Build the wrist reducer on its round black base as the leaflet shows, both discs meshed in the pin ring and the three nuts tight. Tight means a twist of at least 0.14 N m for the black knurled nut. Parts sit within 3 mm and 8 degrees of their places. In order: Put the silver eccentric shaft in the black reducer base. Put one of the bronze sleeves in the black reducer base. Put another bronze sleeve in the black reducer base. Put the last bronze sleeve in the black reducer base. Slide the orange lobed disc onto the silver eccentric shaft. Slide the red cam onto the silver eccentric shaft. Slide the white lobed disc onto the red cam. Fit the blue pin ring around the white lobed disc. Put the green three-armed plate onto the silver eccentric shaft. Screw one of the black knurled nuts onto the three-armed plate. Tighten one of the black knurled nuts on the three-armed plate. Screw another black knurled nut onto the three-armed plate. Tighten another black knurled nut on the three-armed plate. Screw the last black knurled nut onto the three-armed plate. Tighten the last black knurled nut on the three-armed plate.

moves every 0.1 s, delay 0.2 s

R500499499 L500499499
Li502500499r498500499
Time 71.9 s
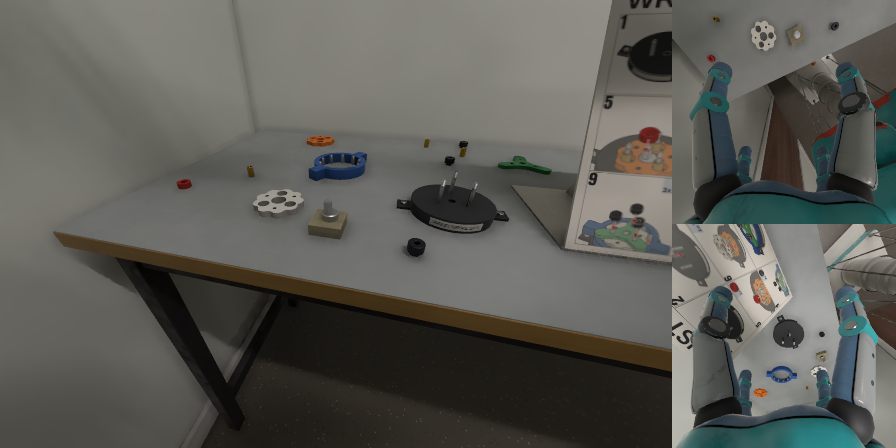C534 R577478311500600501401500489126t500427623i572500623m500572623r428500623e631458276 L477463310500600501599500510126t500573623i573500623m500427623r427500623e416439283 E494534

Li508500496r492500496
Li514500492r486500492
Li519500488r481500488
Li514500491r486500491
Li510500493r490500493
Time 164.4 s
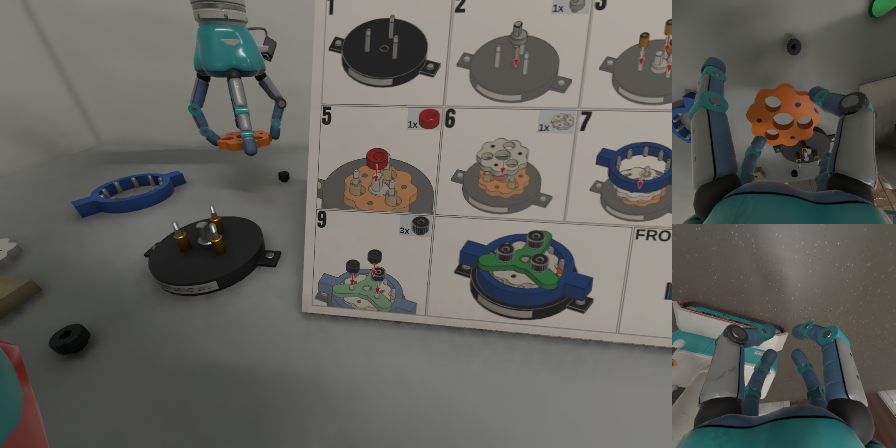C534 R554643124500600500412500452030t500478623i521500623m500522623r479500623e587525131 L467524343500600500593500538069t500543623i578500621m500460623r416500618e398459326 E534534

R501499501 L499500500 B494502564
B494503573
L499498499 B494504577
B494505577
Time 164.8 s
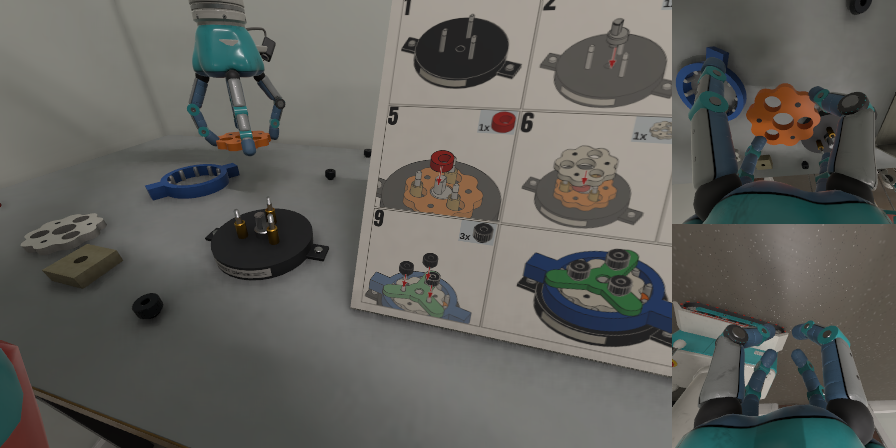C534 R555643124500600500412500452030t500478623i521500623m500522623r479500623e587525130 L466525343500600500593500538069t500543623i578500621m500460623r416500618e400458328 E534534

B494506574
B494507569
L500499501 B495508559
B495509548
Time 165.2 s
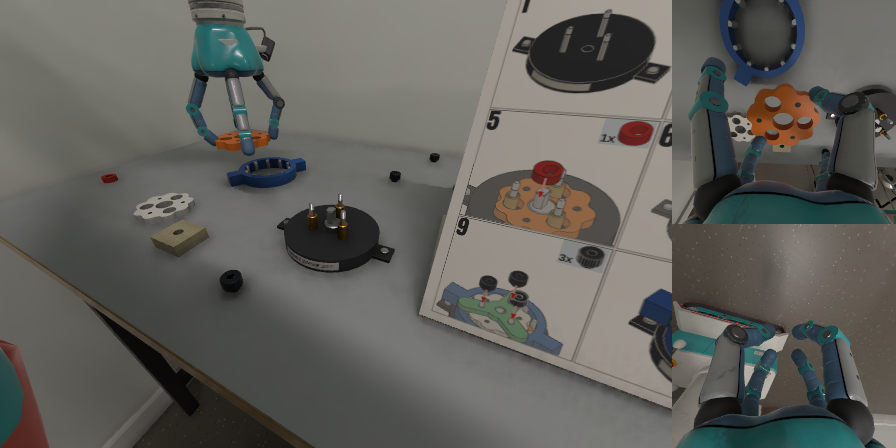C534 R555643124500600500412500452030t500478623i521500623m500522623r479500623e587526130 L466524343500600500593500538069t500543623i578500621m500460623r416500618e399458328 E534534

R500499500 B496510532
L501499500
R499499500
L502499500
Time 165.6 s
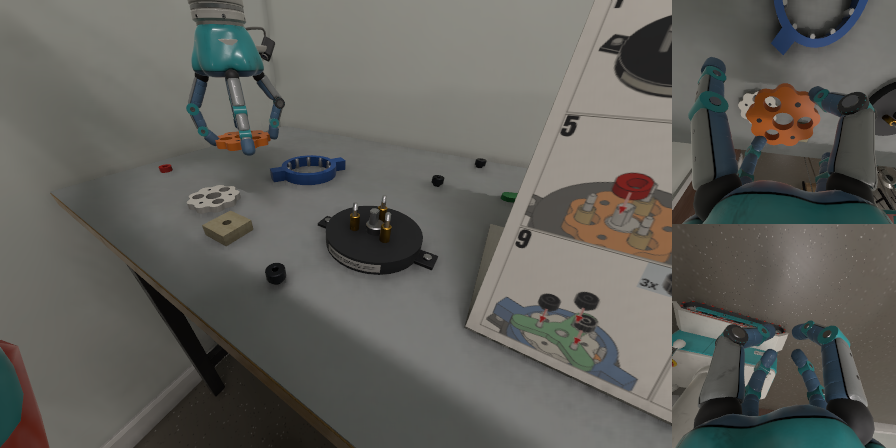C534 R555643124500600500412500452030t500478623i521500623m500522623r479500623e588526131 L466524343500600500593500538069t500543623i578500621m500460623r416500618e397458326 E534534

hold
hold
hold
L503504498500501500500 B500500500
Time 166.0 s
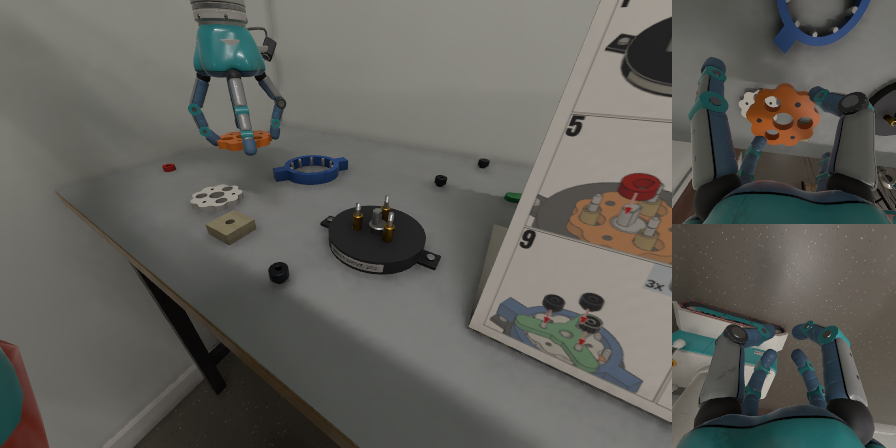C534 R555643124500600500412500452030t500478623i521500623m500522623r479500623e589526132 L467524344500600500593500538069t500543623i578500621m500460623r416500618e397459326 E534534

L508507493500503500500
L518505487500507500500
L528501481500511500500
L537499475501515500500
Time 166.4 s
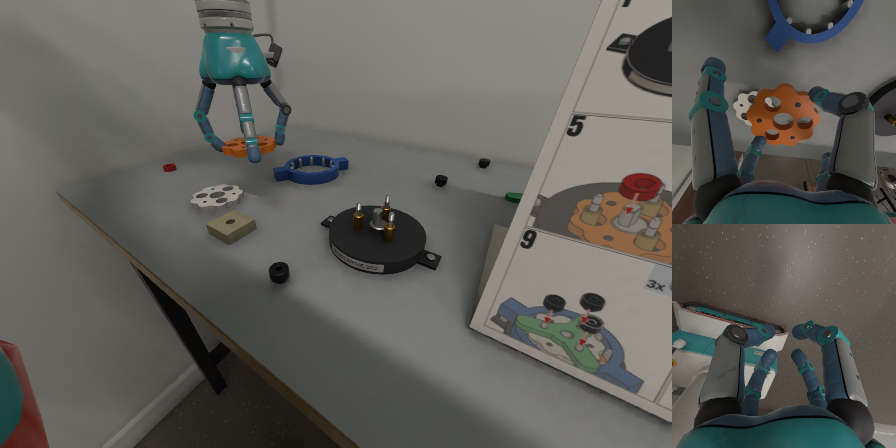C534 R555643124500600500412500452030t500478623i521500623m500522623r479500623e589526132 L469527342500600500594500534069t500543623i578500621m500460623r416500618e398460326 E534534

L543499471501517500500
L547499467500518500500
L547499467500519500500e551507515
L546499469500518500500e554506510
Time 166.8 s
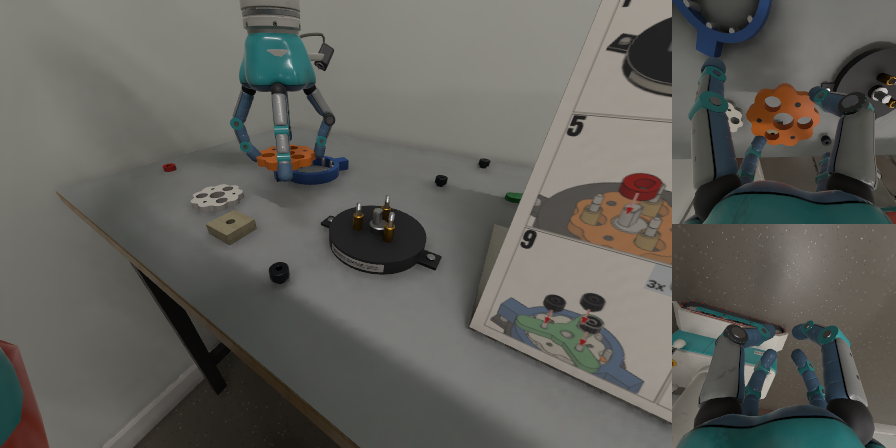C534 R555643124500600500412500452030t500478623i521500623m500522623r479500623e589526132 L487527330500600500599500512069t500543623i578500621m500460623r416500618e411465333 E534534

L544498470500517500500
L537500474500515500500
L528504479500512500500
L518506487500507499500
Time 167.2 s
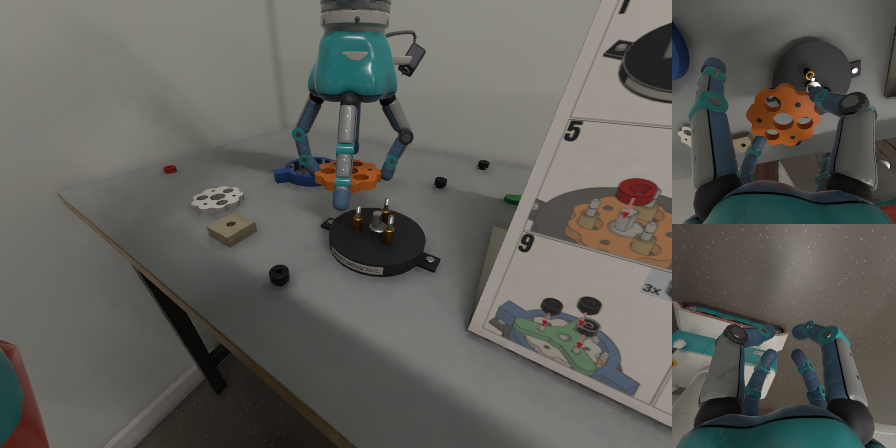C534 R555644124500600500412500452030t500478623i521500623m500522623r479500623e588526132 L507528316500600500599500484069t500543623i578500621m500460623r416500618e435469338 E534534

L509508494500503499500
L503505498
hold
hold
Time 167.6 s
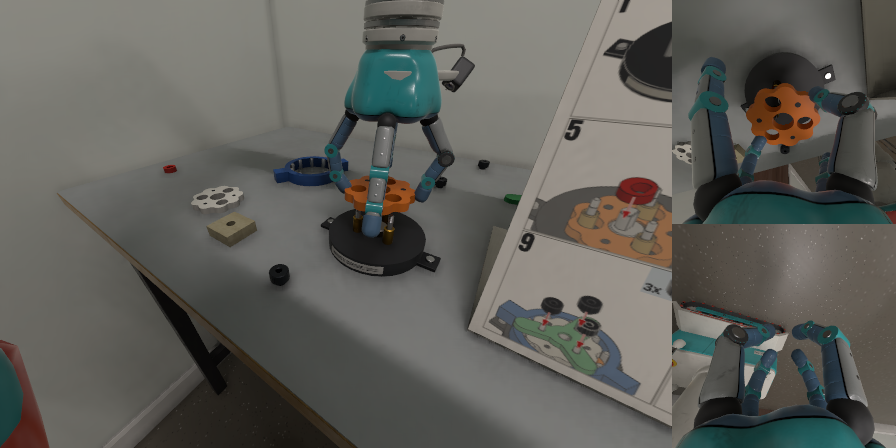C534 R555643124500600500412500452030t500478623i521500623m500522623r479500623e588526132 L514531312500600500597500475069t500543623i578500621m500460623r416500618e446472338 E534534

hold
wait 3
L500504500501501500500
L500509500501502501500
L500512499
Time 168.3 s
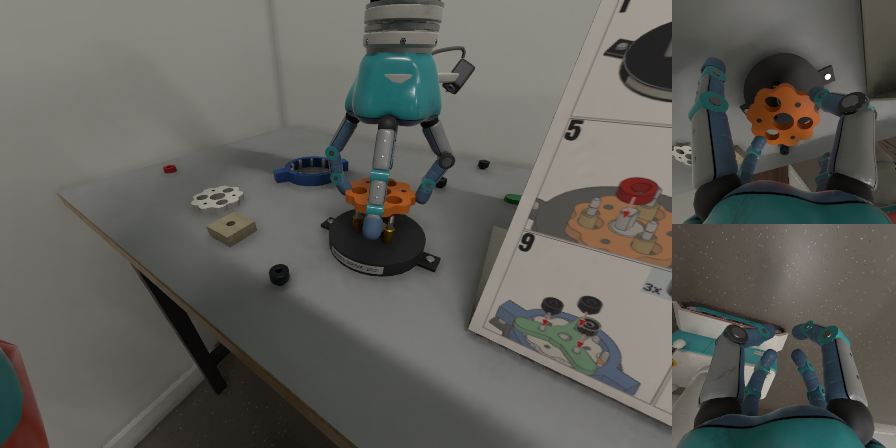C534 R555643124500600500412500452030t500478623i521500623m500522623r479500623e588526132 L514531311500600500597500475069t500543623i578500621m500460623r416500618e446472338 E534534

L501513499
L501512499
L501510499
L501505499
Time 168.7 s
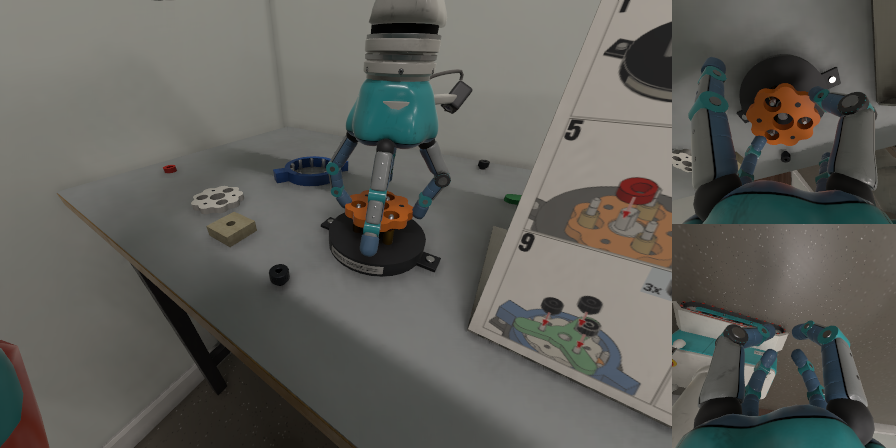C534 R555643124500600500412500452030t500478623i521500623m500522623r479500623e588526132 L514536311499600501596501474069t500543623i578500621m500460623r416500618e447475338 E534534

hold
hold
hold
hold
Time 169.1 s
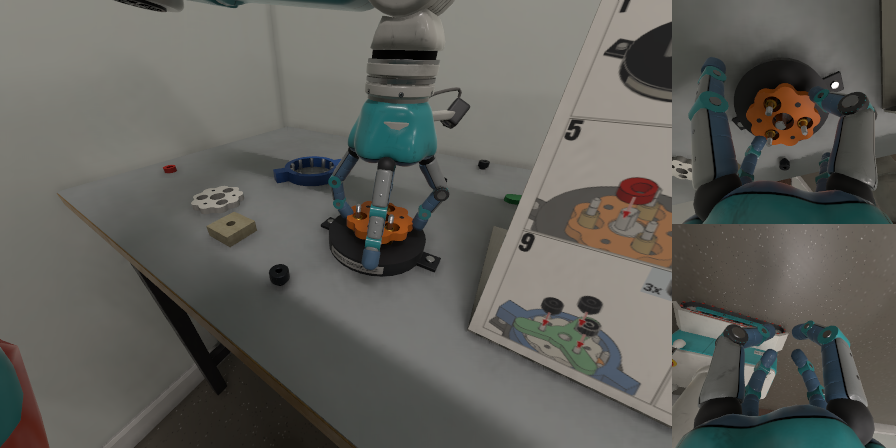C534 R555643124500600500412500452030t500478623i521500623m500522623r479500623e588526132 L514539311500600501596501474069t500543623i578500621m500460623r416500618e447477338 E534534

hold
hold
L499499500
hold
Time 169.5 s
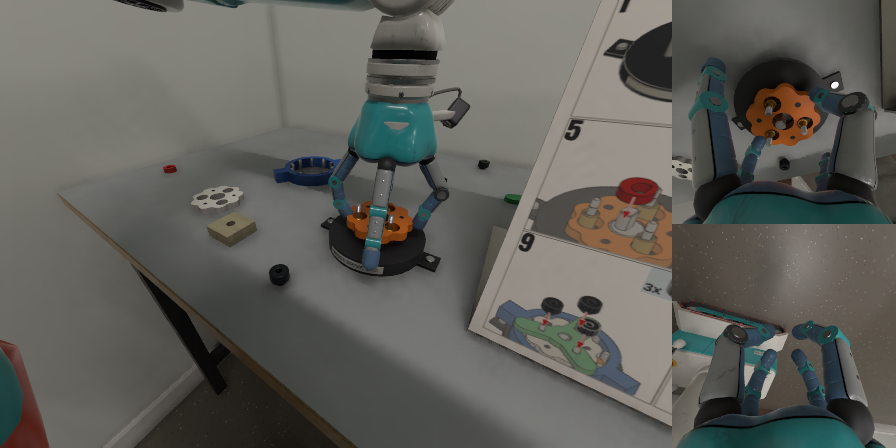C534 R555643124500600500412500452030t500478623i521500623m500522623r479500623e588526132 L514539311500600501596501474069t500543623i578500621m500460623r416500618e447477338 E534534

hold
hold
hold
L500500500
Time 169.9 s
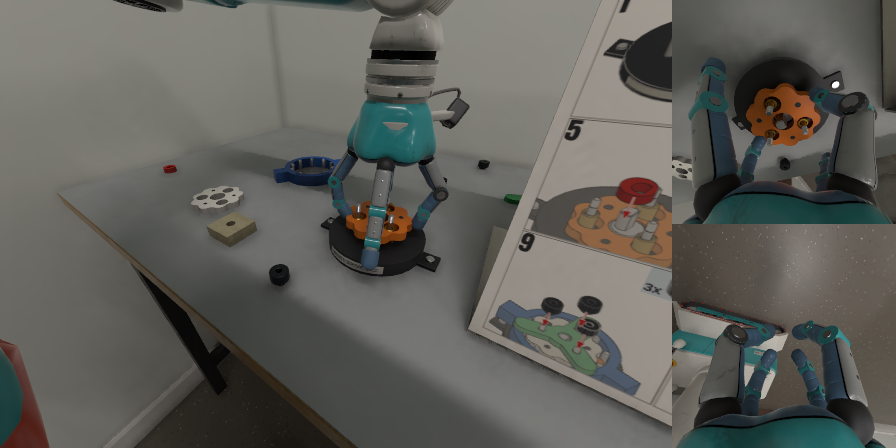C534 R555643124500600500412500452030t500478623i521500623m500522623r479500623e588526132 L514539311500600501596501474069t500543623i578500621m500460623r416500618e447477338 E534534

L500501500
L500502499
L499502499
L499501500
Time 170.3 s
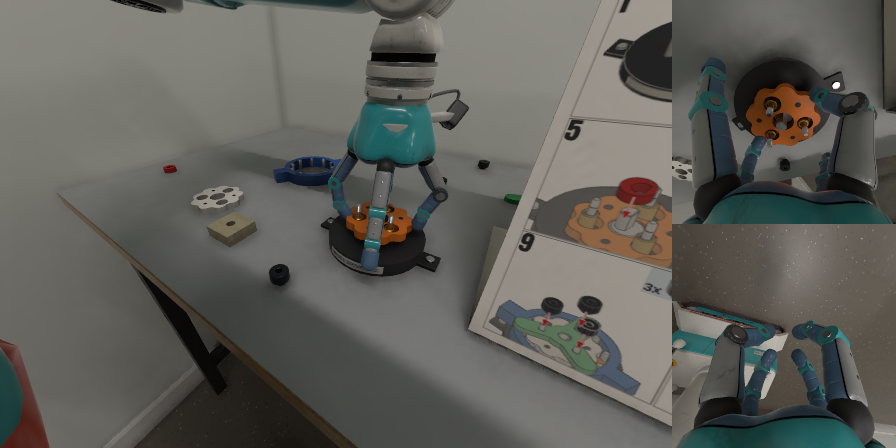C534 R555643124500600500412500452030t500478623i521500623m500522623r479500623e588526132 L514540311500600501596501474069t500543623i578500621m500460623r416500618e447477338 E534534

L500500500
hold
hold
hold
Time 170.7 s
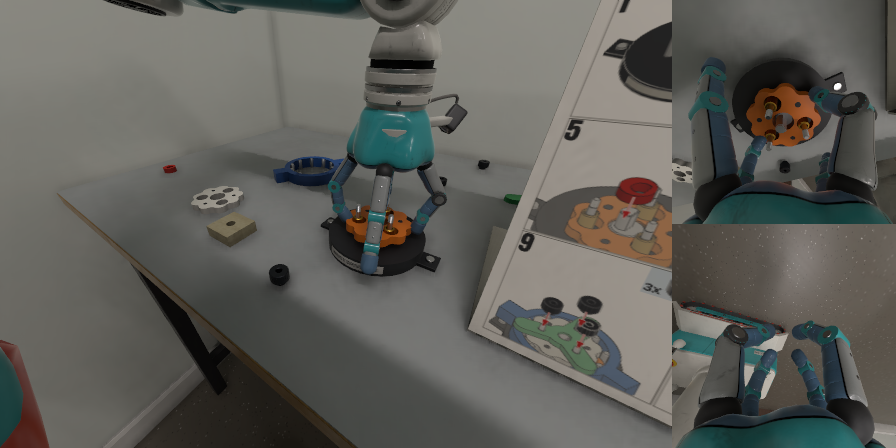C534 R555643124500600500412500452030t500478623i521500623m500522623r479500623e588526132 L514541311500600501596501474069t500543623i578500621m500461623r416500618e447478338 E534534

hold
hold
hold
L500501499
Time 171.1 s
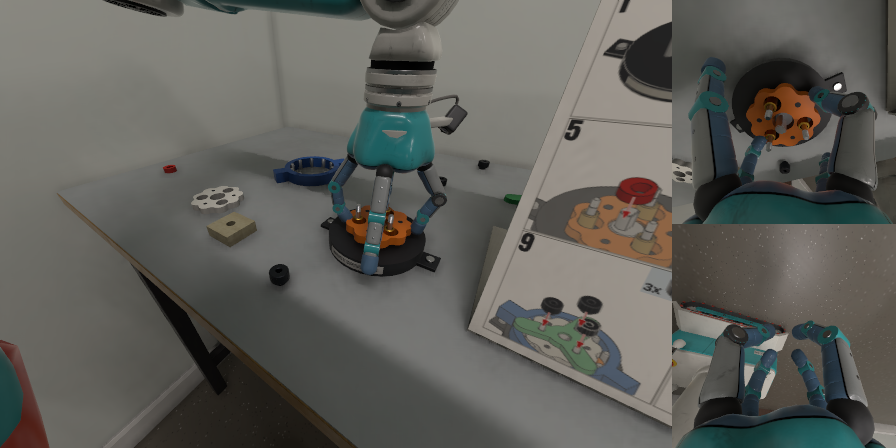C534 R555643124500600500412500452030t500478623i521500623m500522623r479500623e588526132 L514541311500600501596501474069t500543623i578500621m500460623r416500618e447478338 E534534

L500504499
L500503500501499499500
L500500500
L499499499500500500500
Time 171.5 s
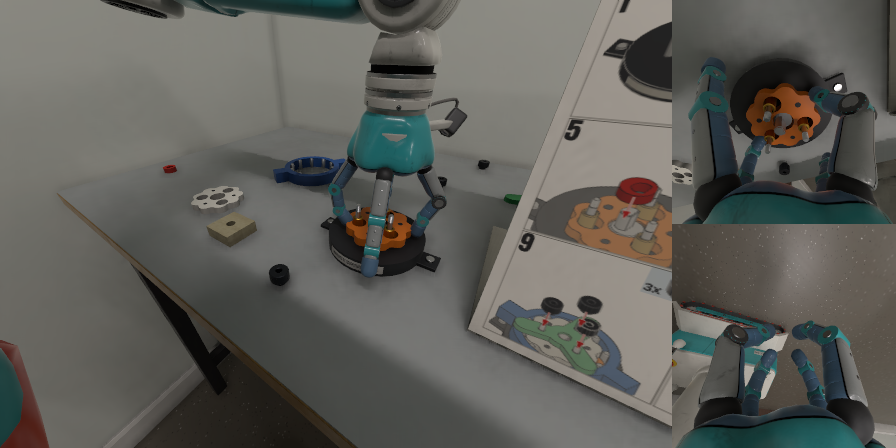C534 R555643124500600500412500452030t500478623i521500623m500522623r479500623e588526132 L514542311500600501596501474069t500543623i578500621m500460623r416500618e447479338 E534534

hold
L500499500
hold
hold
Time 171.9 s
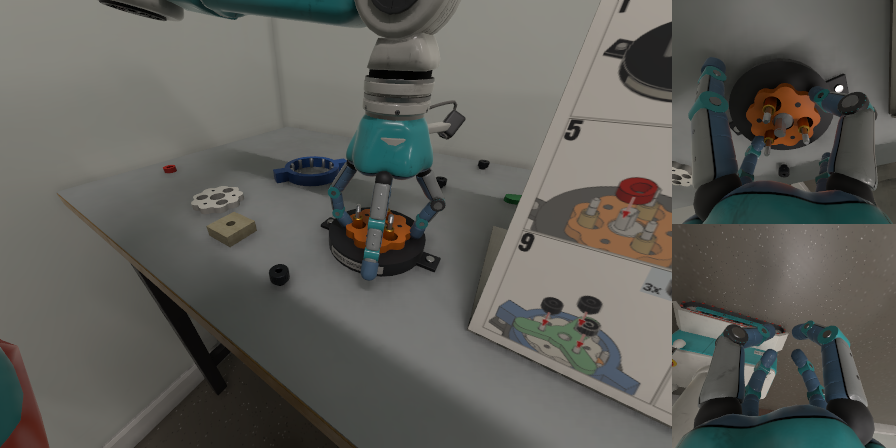C534 R555643124500600500412500452030t500478623i521500623m500522623r479500623e588526132 L514543311500600502597500474069t500543623i578500621m500460623r416500618e447479338 E534534

Lt500486498m500519496
Lt500495499m500507499
Lt500501500m500499500
Lt500502500m500498500
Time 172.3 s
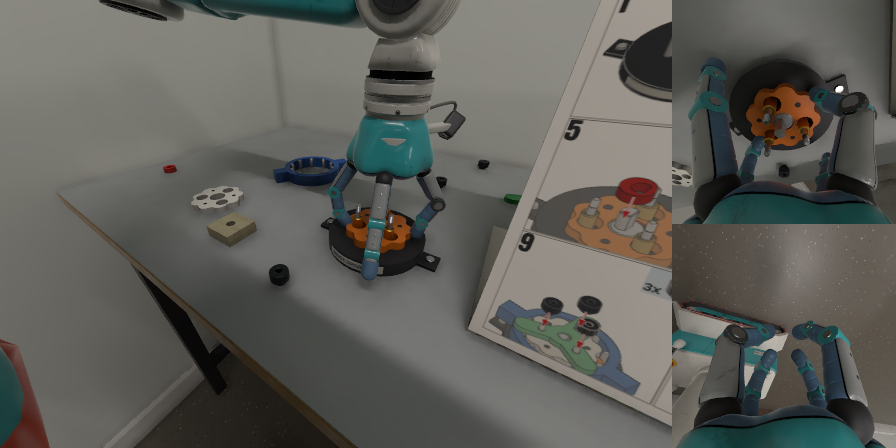C534 R555643124500600500412500452030t500478623i521500623m500522623r479500623e588526132 L514543311500600502597500474069t500543623i578500621m500460623r416500618e447479338 E534534

Lt500503500m500497500
Lt500504500m500497500
Lt500505500i509500495m500493500r494500496
Lt500502500i513500492r492500494
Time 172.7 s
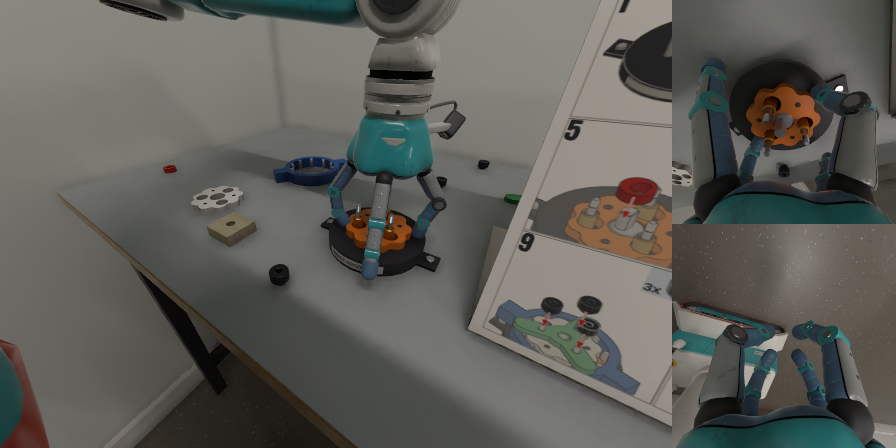C534 R555643124500600500412500452030t500478623i521500623m500522623r479500623e588526132 L514543311500600502597500474075t500546623i578500621m500457623r416500618e447479338 E534534

Lt500501500i512500491r494500496
Li508500494r492500494
Li506500495
Li506500495r495500495
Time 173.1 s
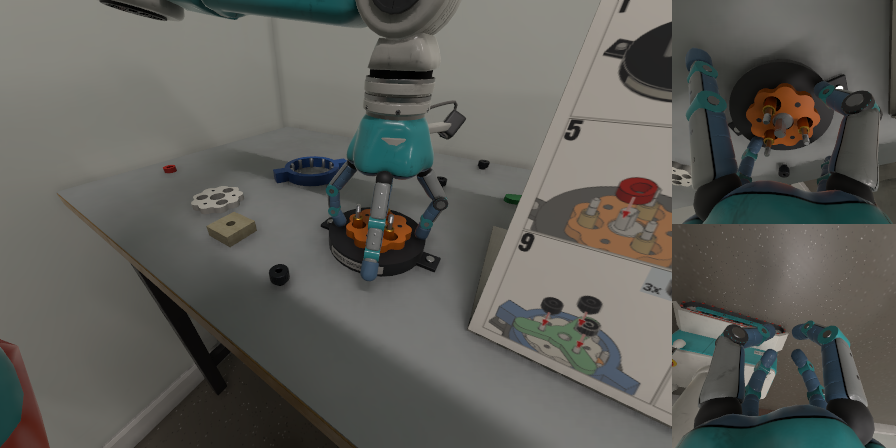C534 R555643124500600500412500452030t500478623i521500623m500522623r479500623e588526132 L514543311500600502597500474084t500549623i589500614m500451623r411500615e447479338 E534534

Li503500497
Li502500498r497500497
Lr498500498
L500497500t500496500m500504500r496500497
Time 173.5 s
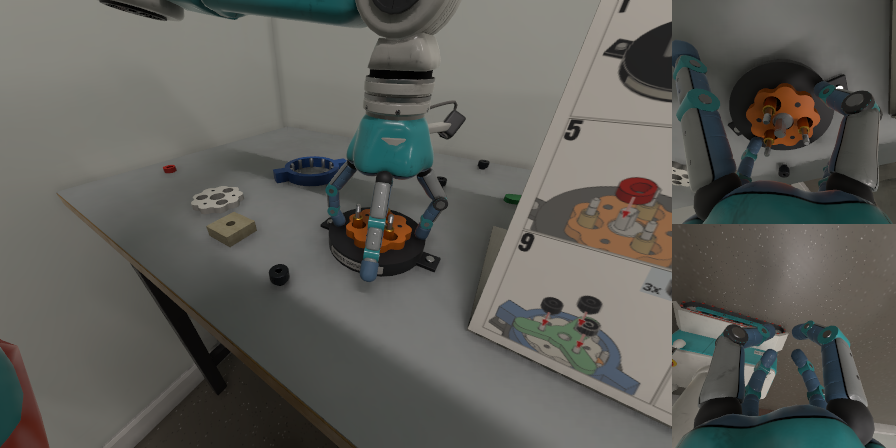C534 R555643124500600500412500452030t500478623i521500623m500522623r479500623e588526132 L514543311500600502597500474085t500549623i595500610m500451623r407500612e447479338 E534534

L500491500t500488500i501500499m500512500
L499482500m500512500
L498471501500501500500t500488500m500512500
L493464503500503500500t500488500m500512500
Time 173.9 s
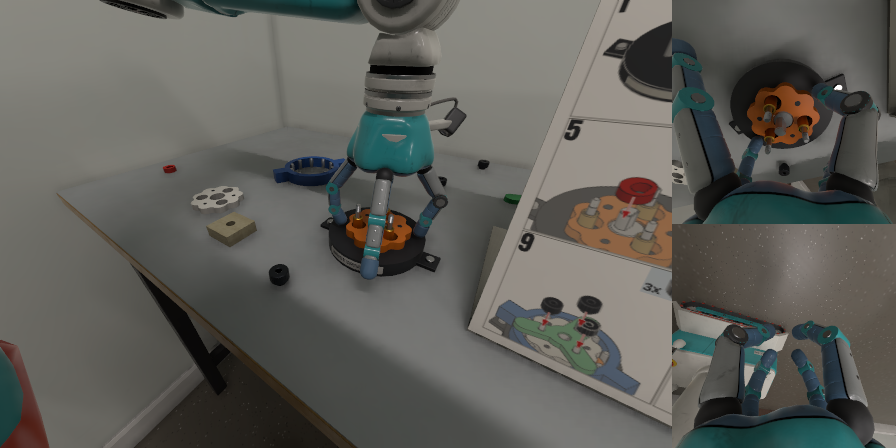C534 R555643124500600500412500452030t500478623i521500623m500522623r479500623e588526132 L514541311500600502597500474076t500545623i596500609m500455623r407500611e447478338 E534534

L479467512500508500500t500488500m500512500
L463477522499513500500t500494500m500506500
L452487528499517500500t500493498i498500502m500511497r499500499
L448496529499519501500t500497500i501500500m500503500r498500498
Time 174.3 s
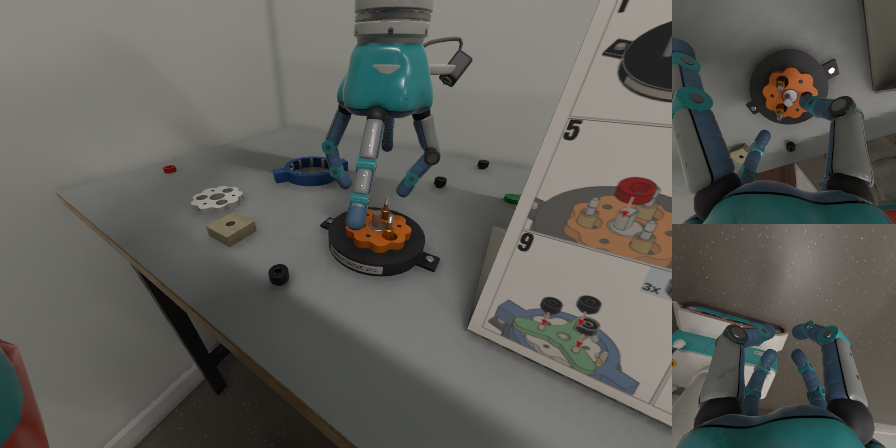C534 R554644124500600500412500452030t500478623i521500623m500522623r479500623e588526132 L510528314500600502595500468046t500529623i596500608m500470623r405500610e441470339 E534534

L447499530499520501500t500494498i499500501m500509497r499500499
L446499532500521500500t500486495i497500503m500519492r501500501
L447499531500520500500t500499500i500500499m500502500r498500498
L447499531499520500500t500495499i499500500m500507498r500500499
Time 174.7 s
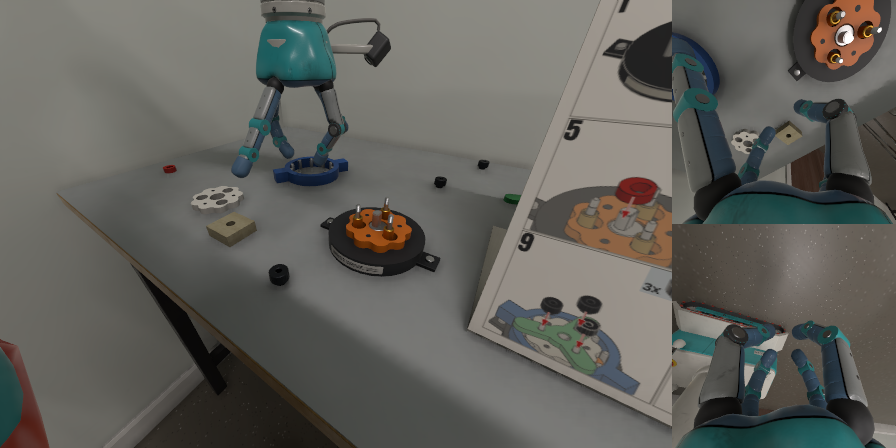C534 R554643124500600500412500452030t500478623i521500623m500522623r479500623e588526132 L487525327500600501582500443032t500523622i596500609m500477622r406500610e415465335 E534534

L447499531499521500500t500508504i503500497m500490505r497500497
L447499531500521500500
L447498531500520500500t500506502i502500499r497500497
L447498531500520500500r497500497
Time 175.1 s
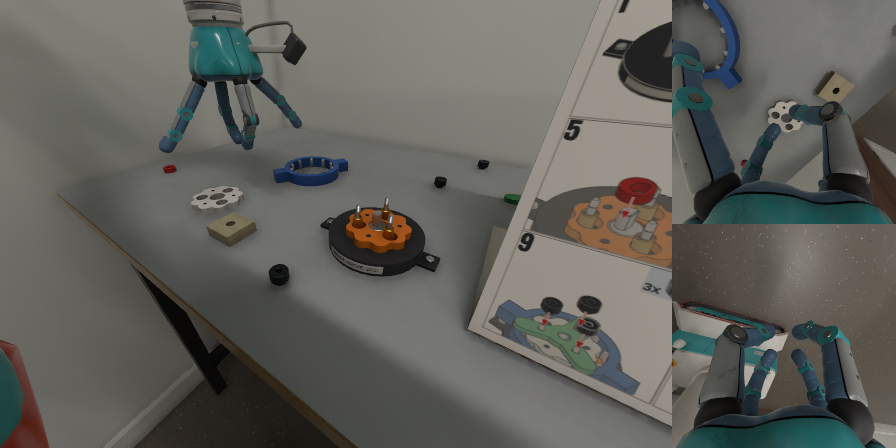C534 R555643124500600500412500452030t500478623i521500623m500522623r479500623e588526132 L464525341501600500561500421019t500517621i594500610m500485620r407500612e394459323 E534534

L447499532500521501500
L446499532500521501500
L448500531500520500500
L452501528500519500500
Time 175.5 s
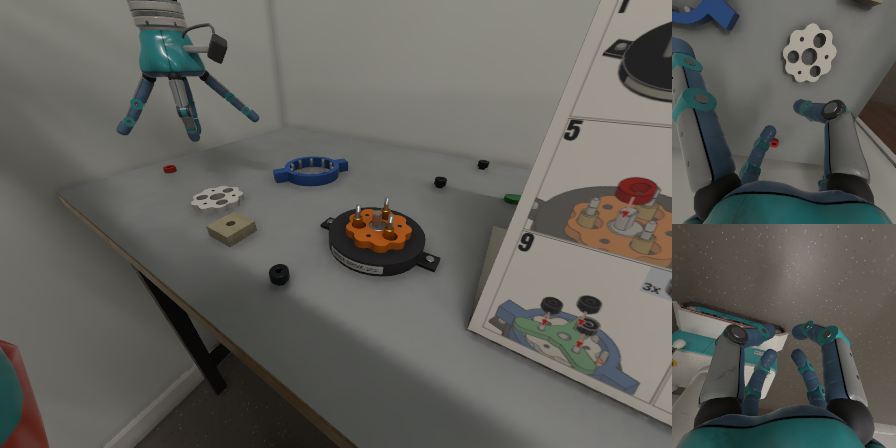C534 R555643124500600500412500452030t500478623i521500623m500522623r479500623e588526132 L440525355500600500534500406032t500523623i596500608m500477623r407500612e383453313 E534534

L471501517500512500500
L491500505
L500499500
hold
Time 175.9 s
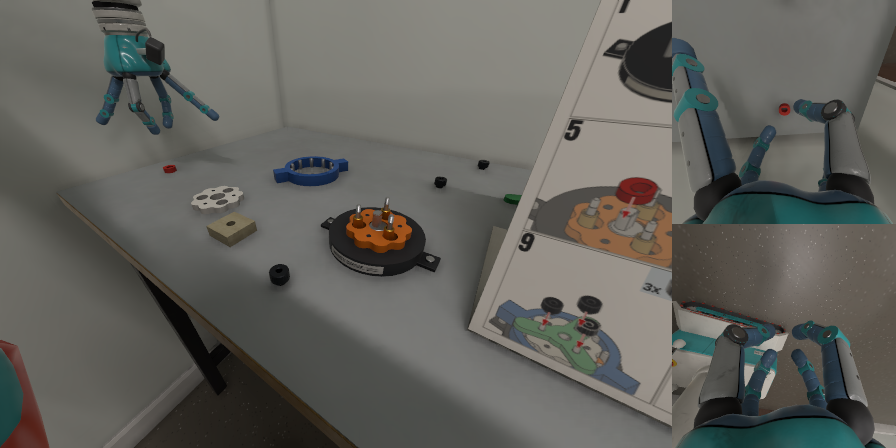C534 R555643124500600500412500452030t500478623i521500623m500522623r479500623e588526132 L421526366500600500510500400032t500523623i596500609m500477623r407500612e381451309 E534534

hold
hold
L501499500
hold
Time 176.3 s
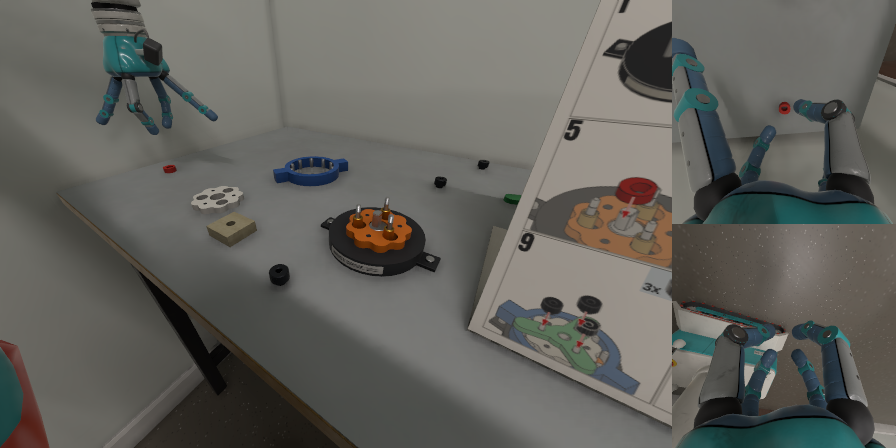C534 R555643124500600500412500452030t500478623i521500623m500522623r479500623e588526132 L421526366500600500509500400032t500523623i596500609m500477623r407500612e381451309 E534534

hold
Lr497500498
Li491500507r506500505
Li490500508
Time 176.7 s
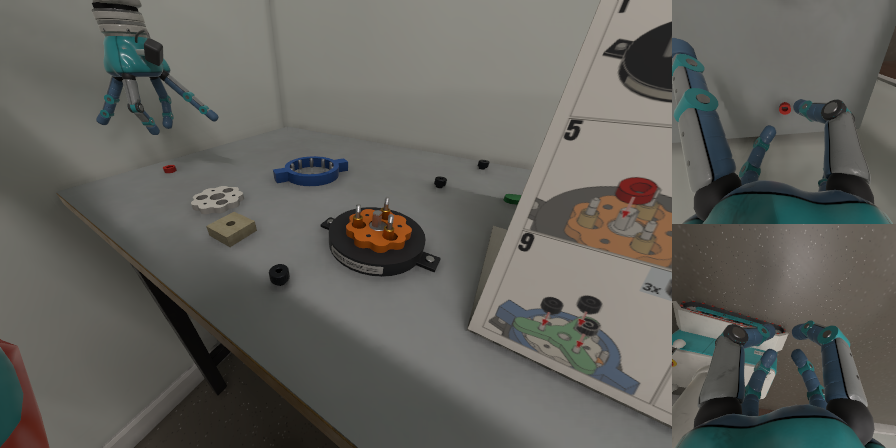C534 R555643124500600500412500452030t500478623i521500623m500522623r479500623e588526132 L421526366500600500509500400032t500523623i596500609m500477623r407500612e381451309 E534534

Li487500510r514500509
Li486500509r514500509
Li486500508r514500508
Li485500507r515500507
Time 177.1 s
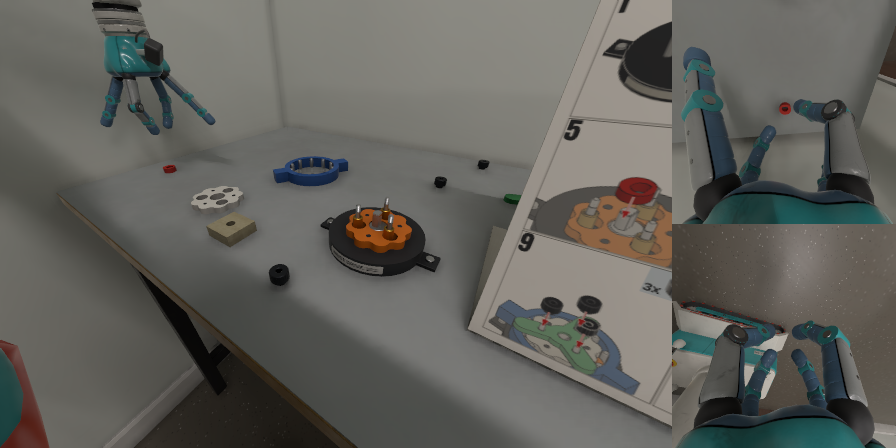C534 R555643124500600500412500452030t500478623i521500623m500522623r479500623e588526132 L421526366500600500509500400032t500523623i587500616m500477623r414500617e381451309 E534534

Li485500506r515500506
Li484500505r516500505
Li484500504r516500504
Li484500503r516500503
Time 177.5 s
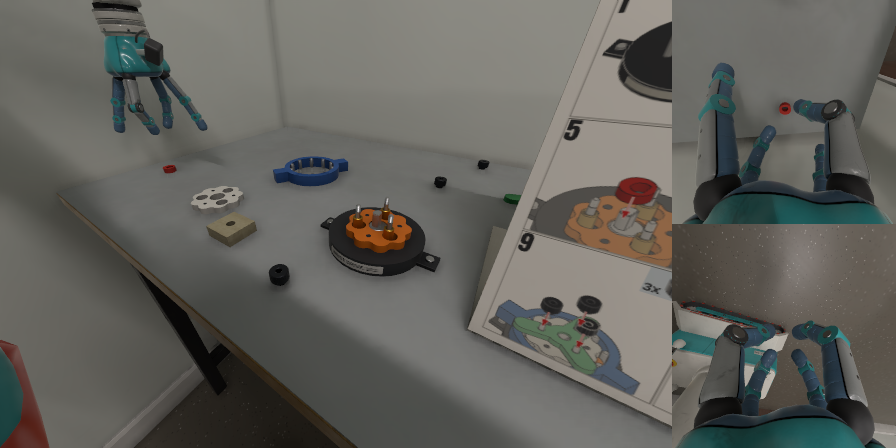C534 R555643124500600500412500452030t500478623i521500623m500522623r479500623e588526132 L421526366500600500509500400032t500523623i569500625m500477623r432500626e381451309 E534534

Li484500502r514500502
Li486500501r511500501
Li489500500r508500500
Li492500499r506500500
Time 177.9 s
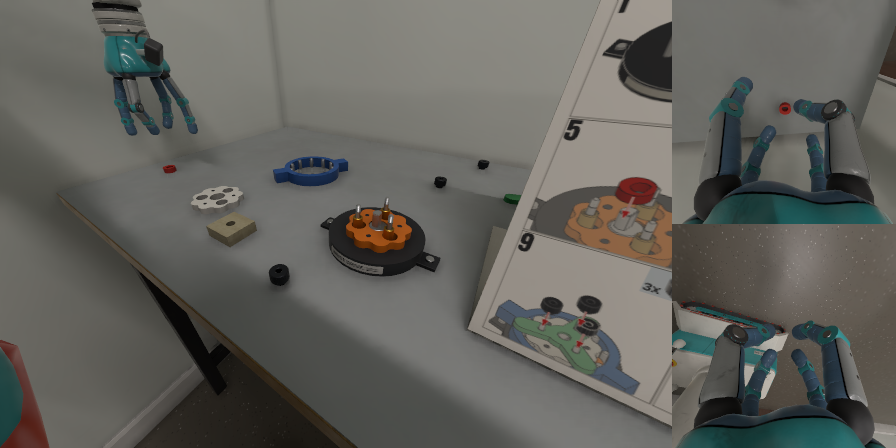C534 R555643124500600500412500452030t500478623i521500623m500522623r479500623e588526132 L421526366500600500509500400032t500523623i550500630m500477623r450500630e381451309 E534534

Li493500499r505500499
Li494500499r505500499
Li494500498r505500499
Li495500498r505500499
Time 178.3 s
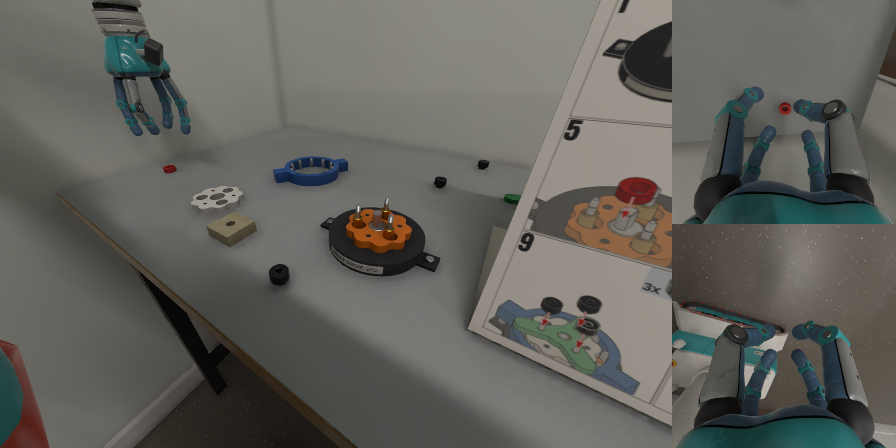C534 R555643124500600500412500452030t500478623i521500623m500522623r479500623e588526132 L421526366500600500509500400032t500523623i538500629m500477623r459500630e381451309 E534534

Li495500498r505500499
Li495500498r505500498
Li495500498r504500498
Li495500498r504500498
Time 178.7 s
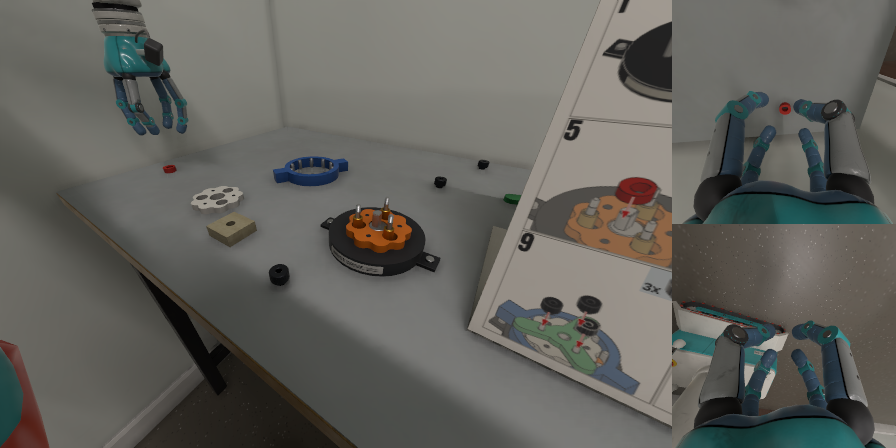C534 R555643124500600500412500452030t500478623i521500623m500522623r479500623e588526132 L421526366500600500509500400032t500523623i531500627m500477623r465500629e381451309 E534534

Li496500497r504500498
Li497500498r505500498
Lr505500498
Lr504500497
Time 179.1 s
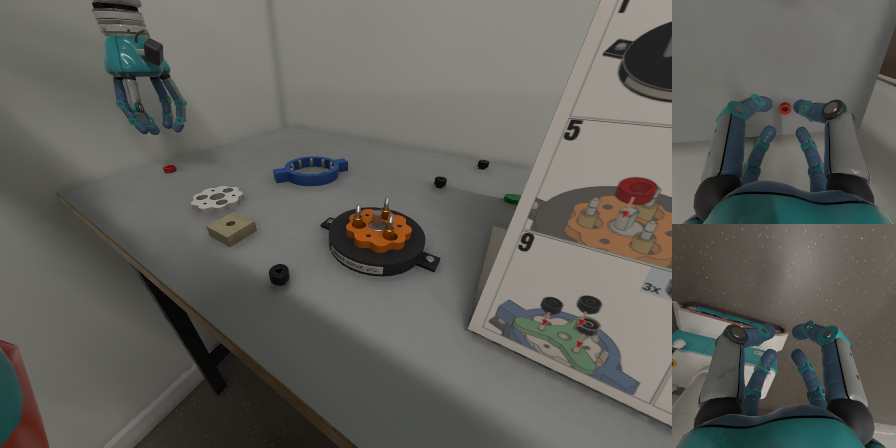C534 R555643124500600500412500452030t500478623i521500623m500522623r479500623e588526132 L421526366500600500509500400032t500523623i525500624m500477623r471500626e381451309 E534534

Li499500500r503500498
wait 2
L486512508500505500500
L474525515500510500500
L478532513500508500500
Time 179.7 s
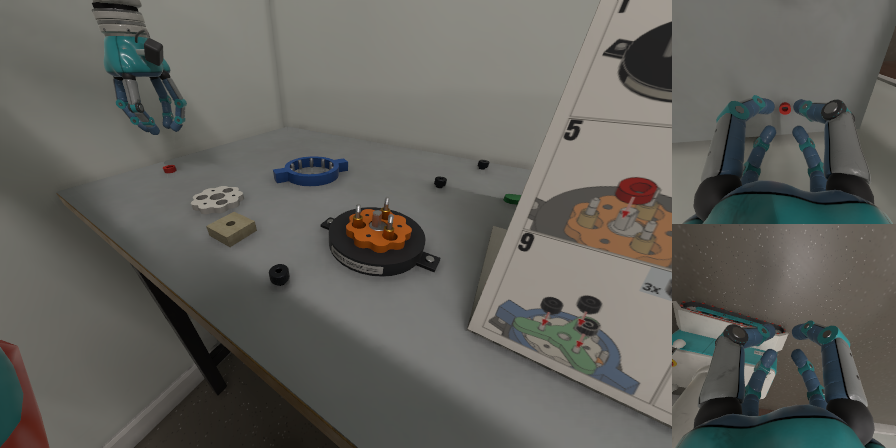C534 R555643124500600500412500452030t500478623i521500623m500522623r479500623e588526132 L420526367500600500508500400032t500523623i523500623m500477623r476500623e381451309 E534534

L488533507501504500500
L496526502
L499517500
L499507500500500500500
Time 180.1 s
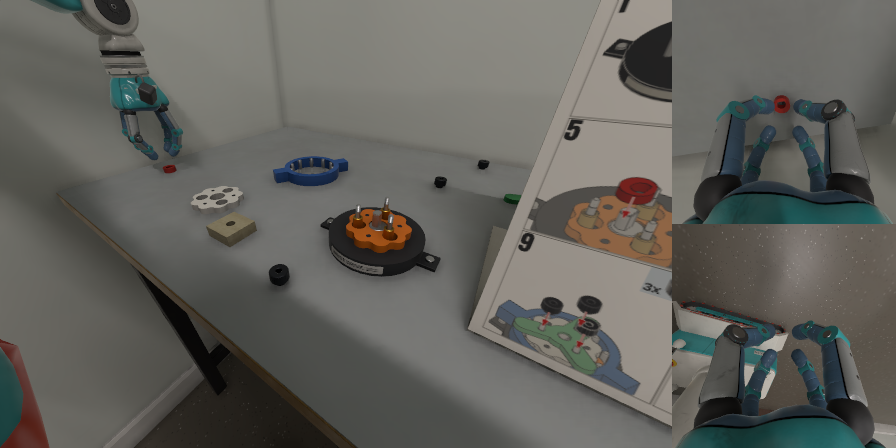C534 R555643124500600500412500452030t500478623i521500623m500522623r479500623e588526132 L412541371500600500498500400032t500523623i523500623m500477623r476500623e381456312 E534534

L500501500
hold
hold
hold
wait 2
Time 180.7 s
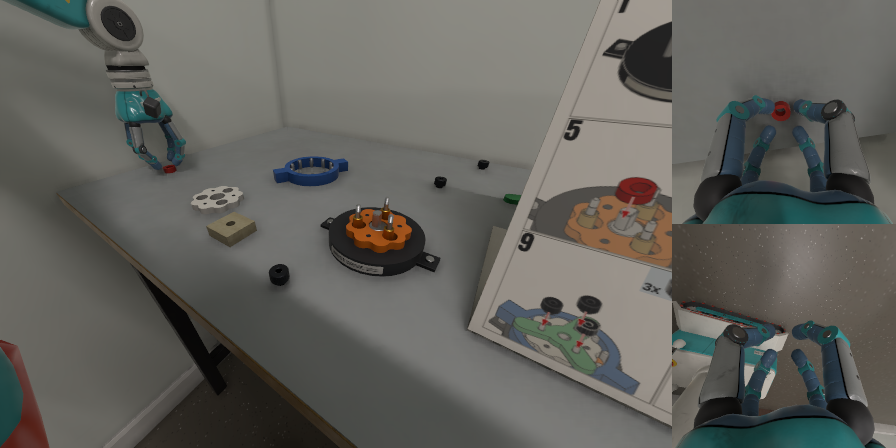C534 R555643124500600500412500452030t500478623i521500623m500522623r479500623e588526132 L412544371500600500498500400032t500523623i523500623m500477623r476500623e382458313 E534534

L501502500500502500500
L502506501500503500500
L502507501
L501506501
L500503500
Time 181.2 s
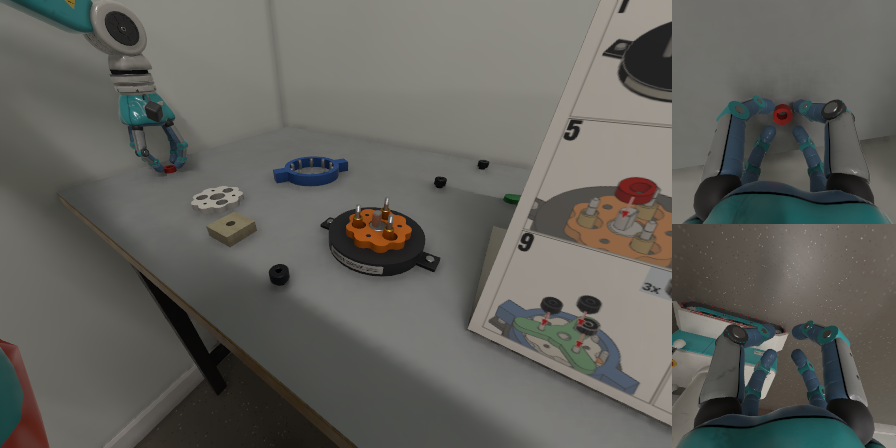C534 R555643124500600500412500452030t500478623i521500623m500522623r479500623e588526132 L413546371500600500496500400032t500523623i523500623m500477623r476500623e382459314 E534534

hold
hold
Lt500494501m500504501
hold
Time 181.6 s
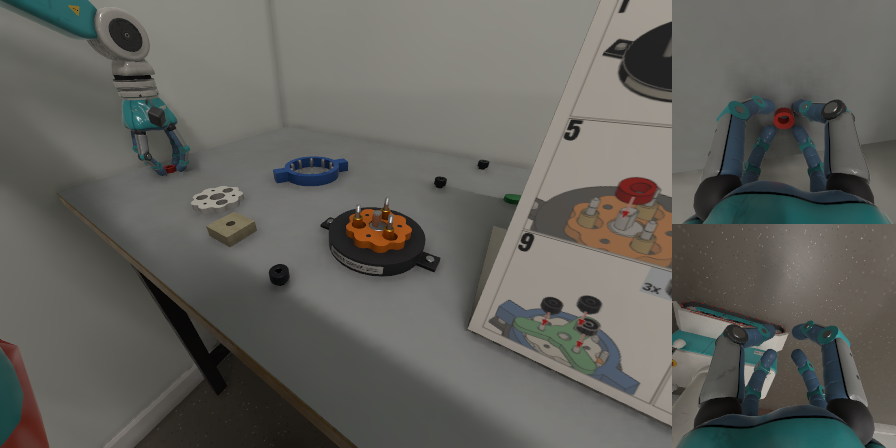C534 R555643124500600500412500452030t500478623i521500623m500522623r479500623e588526132 L413547372500600500496500400032t500523623i523500623m500477623r476500623e383460314 E534534

Lt500493500
Lt500496499m500505500
Lm500505499
Lm500506499
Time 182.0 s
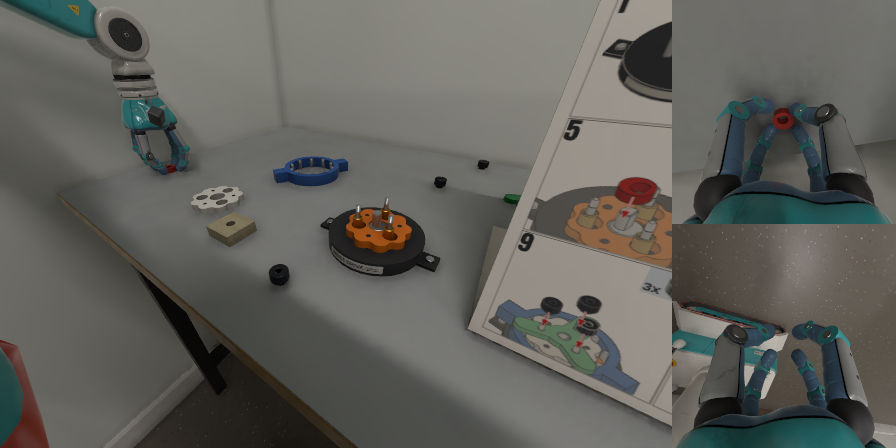C534 R555643124500600500412500452030t500478623i521500623m500522623r479500623e588526132 L413547372500600500496500400022t500516624i523500623m500481624r476500623e383460314 E534534

Lt500498499m500507498
Lt500496499m500508497
Lt500495498
Lt500493498
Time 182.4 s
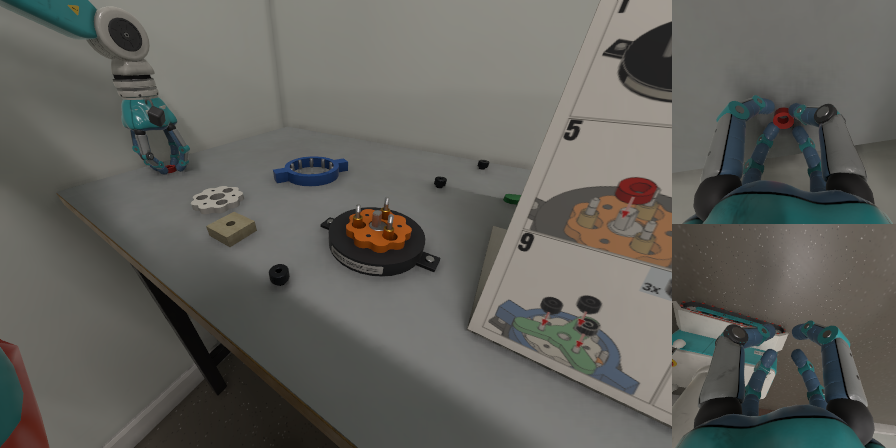C534 R555643124500600500412500452030t500478623i521500623m500522623r479500623e588526132 L413547372500600500496500400020t500517624i523500623m500483624r476500623e383460314 E534534

Lt500492497
Lt500492496
L500498500
L500491500
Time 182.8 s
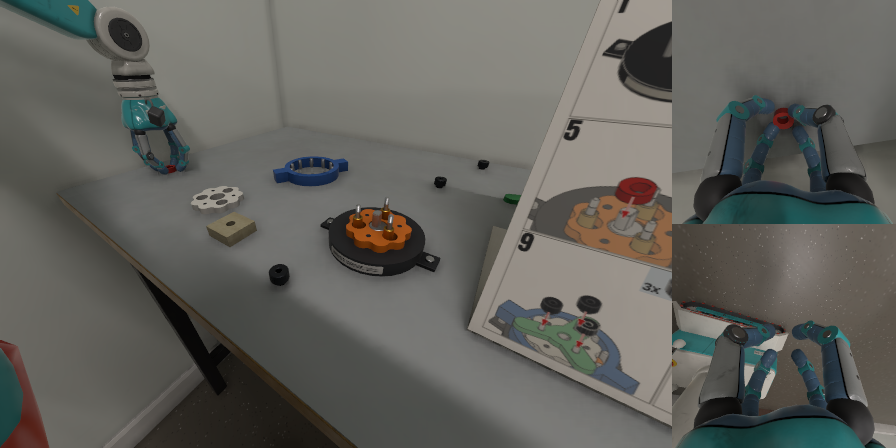C534 R555643124500600500412500452030t500478623i521500623m500522623r479500623e588526132 L413547372500600500496500400018t500515624i523500623m500483624r476500623e383460314 E534534

L500481500
L502469498
L503463495
L502475496
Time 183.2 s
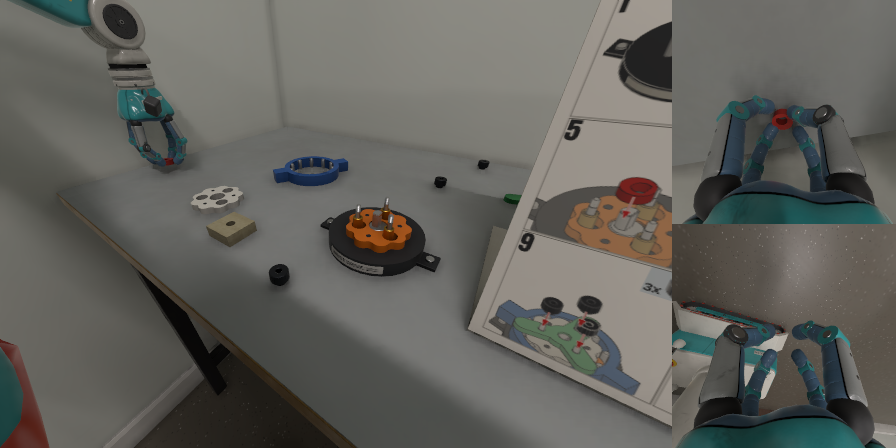C534 R555643124500600500412500452030t500478623i521500623m500522623r479500623e588526132 L413542371500600500496500400018t500514623i523500623m500482625r476500623e382459313 E534534

hold
L500499500
hold
L502497497t500499500i530500504m500507497r470500504
